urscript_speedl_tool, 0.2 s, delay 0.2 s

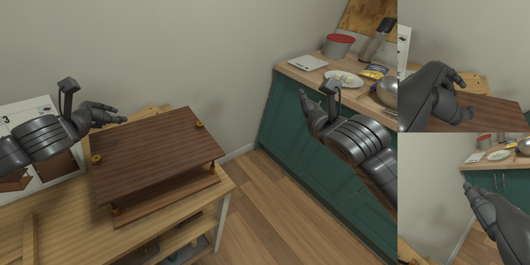R 236 346 431, -58 57 58, 71 0 70, 30, tips 56 104 74, 26 144 97, 5 153 102, -18 145 97, -40 122 85. L -234 346 436, 58 57 58, 71 0 -71, 24, tips 15 -20 124, 15 -74 126, 6 -44 74, -10 -40 66, -21 -39 59. Base. Head 0 44. Camera 1128, 0 69 72, 100 0 0

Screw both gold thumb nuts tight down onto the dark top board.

speedl(in_tool([-0.001, 0.003, 0.000, 0.00, 0.00, 0.00]), a=5) # right
rq_move(176) # right
set_thumb([0.000, 0.000, 0.000]) # right
set_index([0.000, 0.000, 0.000]) # right
set_middle([0.000, 0.000, 0.000]) # right
set_ring([0.000, 0.000, 0.000]) # right
set_little([0.000, 0.000, 0.000]) # right
speedl(in_tool([0.001, 0.000, 0.002, 0.00, 0.00, 0.00]), a=5) # left
rq_move(191) # left
set_thumb([0.000, 0.000, 0.000]) # left
set_index([0.000, 0.000, 0.000]) # left
set_middle([0.000, 0.000, 0.000]) # left
set_ring([0.000, 0.000, 0.000]) # left
set_little([0.000, 0.000, 0.000]) # left
set_base([0.002, -0.119, 0.58])
set_head([0.00, 0.00])
